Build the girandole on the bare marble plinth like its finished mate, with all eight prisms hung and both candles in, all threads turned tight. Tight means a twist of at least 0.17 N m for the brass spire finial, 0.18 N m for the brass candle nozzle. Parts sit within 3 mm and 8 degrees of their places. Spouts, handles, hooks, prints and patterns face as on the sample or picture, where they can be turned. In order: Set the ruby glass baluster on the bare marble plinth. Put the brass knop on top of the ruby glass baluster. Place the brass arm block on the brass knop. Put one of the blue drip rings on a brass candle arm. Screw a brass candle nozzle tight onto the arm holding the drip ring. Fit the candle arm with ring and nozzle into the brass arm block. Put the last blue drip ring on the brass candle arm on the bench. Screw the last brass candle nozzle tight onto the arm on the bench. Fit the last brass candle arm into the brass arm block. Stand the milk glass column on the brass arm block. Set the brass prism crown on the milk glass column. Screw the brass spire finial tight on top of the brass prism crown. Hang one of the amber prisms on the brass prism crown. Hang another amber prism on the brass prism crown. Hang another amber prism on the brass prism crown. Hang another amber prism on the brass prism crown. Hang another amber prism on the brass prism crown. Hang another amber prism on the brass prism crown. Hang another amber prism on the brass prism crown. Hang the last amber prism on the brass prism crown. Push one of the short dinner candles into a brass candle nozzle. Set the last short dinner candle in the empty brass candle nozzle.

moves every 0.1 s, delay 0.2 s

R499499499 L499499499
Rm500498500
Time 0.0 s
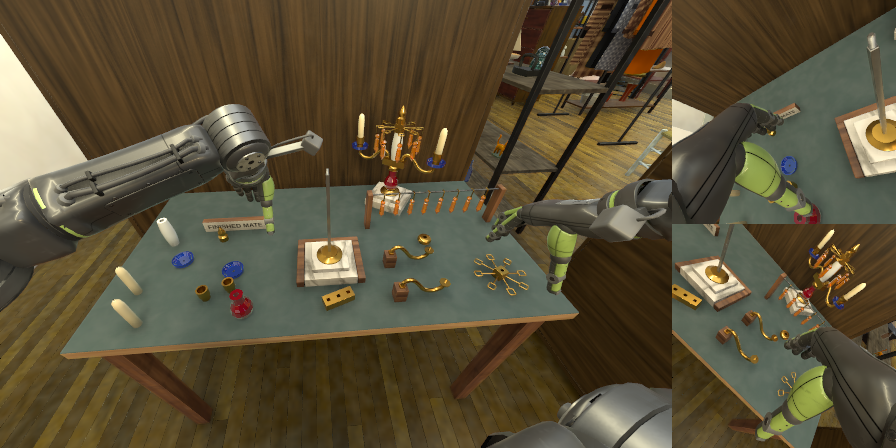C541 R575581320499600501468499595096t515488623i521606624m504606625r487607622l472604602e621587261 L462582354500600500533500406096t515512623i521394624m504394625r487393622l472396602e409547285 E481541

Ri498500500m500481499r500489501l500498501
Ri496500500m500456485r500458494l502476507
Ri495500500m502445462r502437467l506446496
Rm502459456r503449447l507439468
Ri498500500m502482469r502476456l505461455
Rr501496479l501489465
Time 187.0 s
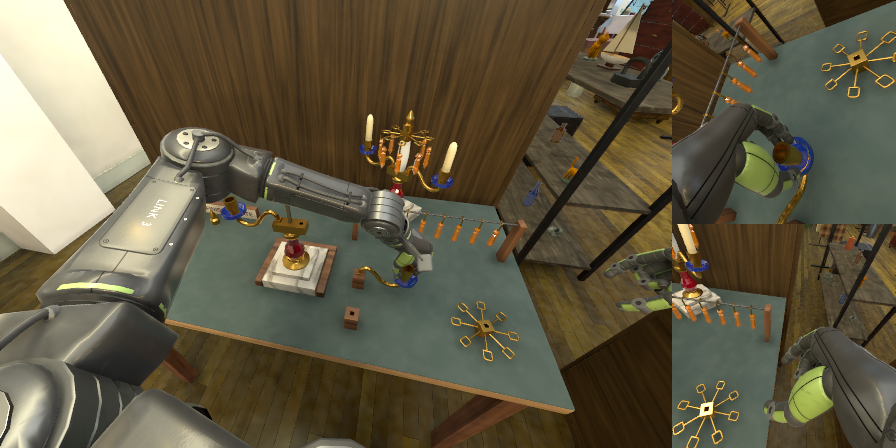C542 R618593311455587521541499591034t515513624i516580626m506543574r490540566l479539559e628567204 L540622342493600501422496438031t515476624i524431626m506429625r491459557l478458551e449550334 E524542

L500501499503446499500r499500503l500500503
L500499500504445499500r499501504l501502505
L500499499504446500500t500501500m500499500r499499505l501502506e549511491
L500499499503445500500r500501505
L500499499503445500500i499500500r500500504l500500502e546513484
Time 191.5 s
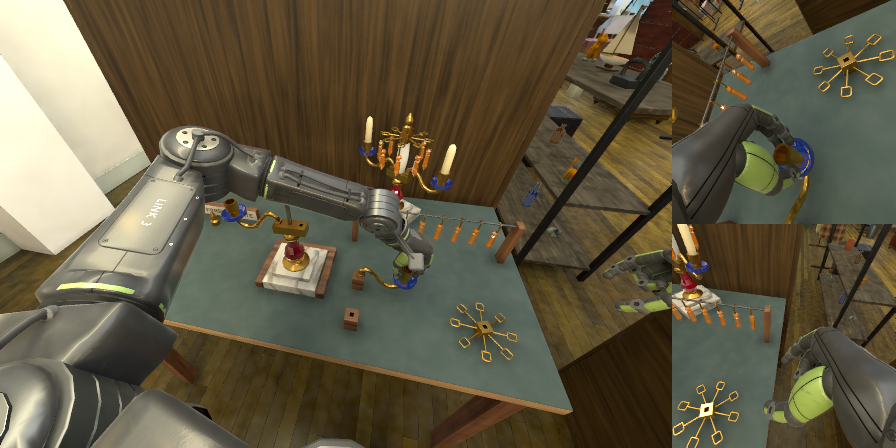C542 R618593311455587521541499591034t515513624i516580626m506543574r490540566l479539559e628567204 L540622342493600501412494452031t515476624i525431626m507429626r490458557l478459552e448549334 E524542

L502497500504449499500i500501500m500502500l500500503
L500500499504446499500r500501505l500500503
L500499499504446499500r500500502l500500502
L500500499503445499500r500500502e549510490
L499500499503445500500
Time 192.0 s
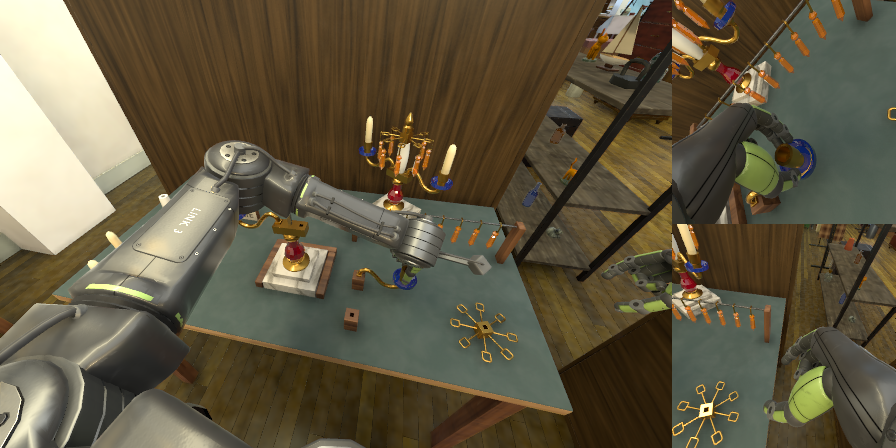C542 R618594311455587521541499591034t515513624i516580626m506543574r490540566l479539559e628567204 L540622342494600502486501401032t515477624i524430626m507430626r490460565l478460558e466554332 E524542

L499499499503445500500l501500501e547513483
L499501499503447500500e544502481
L500500500503456500500
L499498499502467500500e520516488
L498498499501482499500
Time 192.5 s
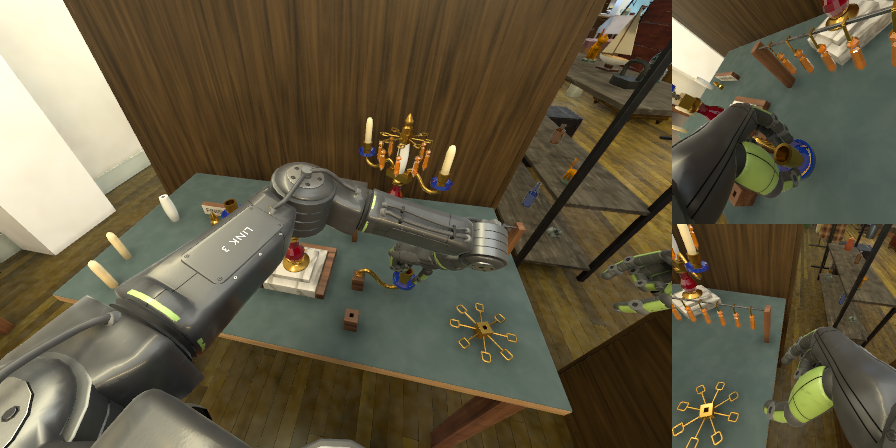C542 R618594311455587521541499591034t515513624i516580626m506543574r490540566l479539559e628567204 L540622343494600502573506432032t515477624i524430626m507430626r490460566l479460559e488558324 E524542

hold
L499499500500500500500
hold
hold
hold
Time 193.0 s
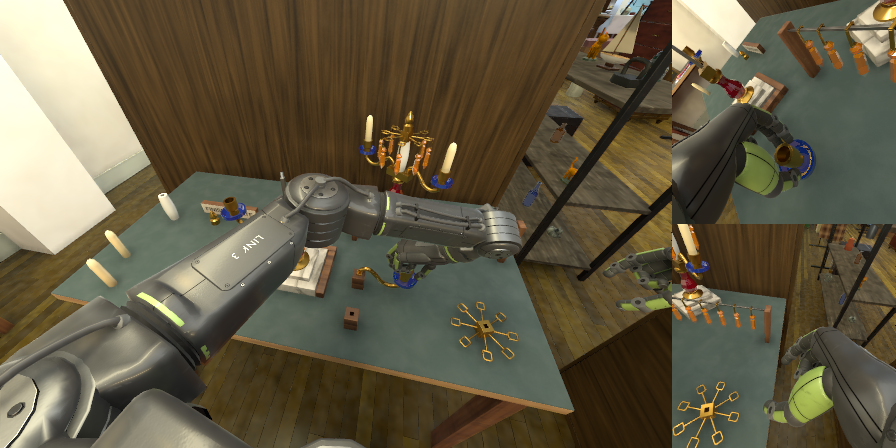C542 R618592311455587521541499591034t515513624i516580626m506543574r490540566l479539559e628567204 L540621342494600501583506445032t515477624i524430626m507430626r490460566l479460559e490561323 E524542

hold
L498499499500501500500t500495500i500506500m500506500
L498499499500504500500
L499499500499514500500t500495500i500507500m500506500
L499499499498526500500t500496500i500502499m500500499e487482508
L499499499498539500500t500499500i499503499m500503499
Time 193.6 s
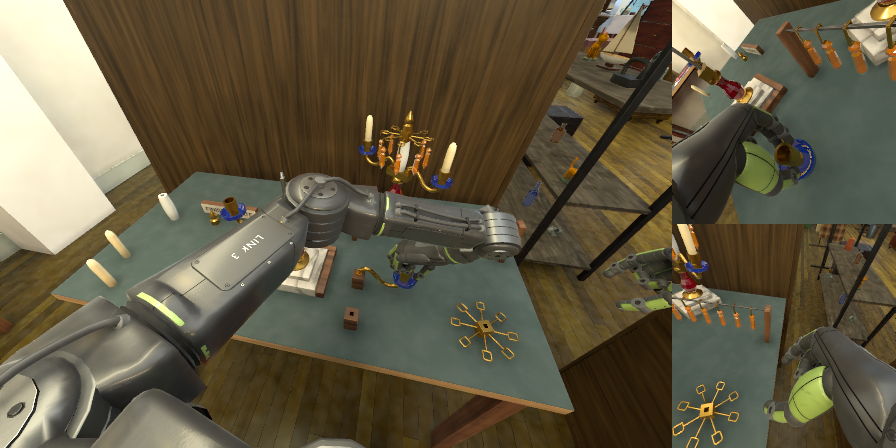C542 R618593311455587521541499591034t515513624i516580626m506543574r490540566l479539559e628567204 L540621342494600502580506440025t515473624i524434626m507433626r490460566l479460559e488560324 E524542

L498499499497548501500t500495499i499505499m500505498r500500499e469480514
L498499499496553501500t500489497i499507499m499508498r500500497l500500498
L498499499496554500500t501486496i499508498m499509497
L498499499496554500500r500500497l501500497
L498499499496554501500t500486496i499508498m500508497r500500497
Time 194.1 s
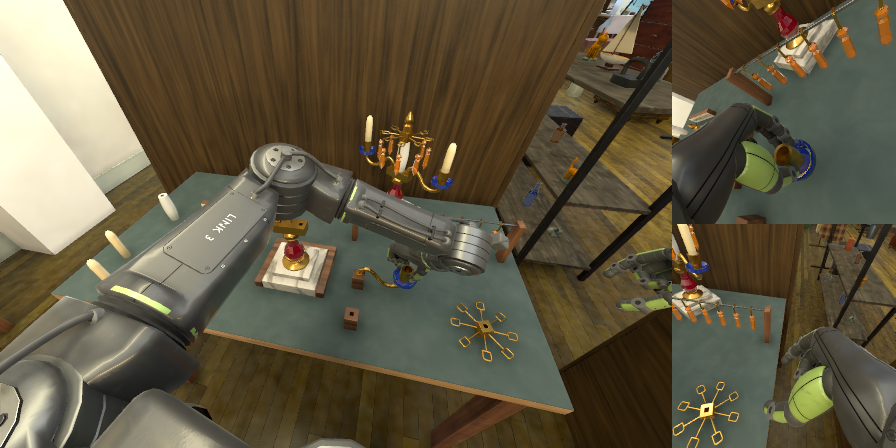C542 R618593311455587521541499591034t515513624i516580626m506543574r490540566l479539559e628567204 L540622342493600501510502400021t516472624i524436626m506435626r490460564l479460558e471551331 E524542

L498499499496554501500l501499498e457494505
L498499499496552500500r500500497l500500498
L498499499496545500500
L498500500497538500500t500486496r500499497l500500498
L498500501497534500500
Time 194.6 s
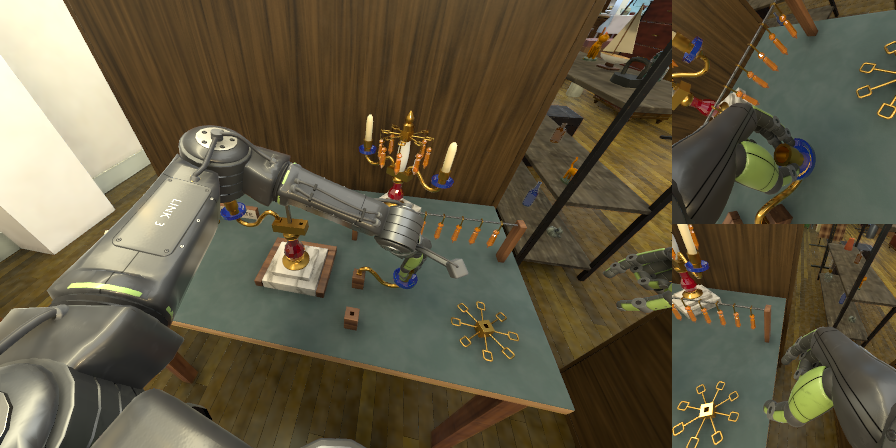C542 R618592311455587521541499591034t515513624i516580626m506543574r490540566l479539559e628566204 L540621342493600501422495438020t516471624i524437626m506435625r490460560l479460554e450547334 E524542

L498500501497532500500r500499498l500499498
L498499501498530500500
L498499501498520500500e501508501
Lr500499499l500499499
hold
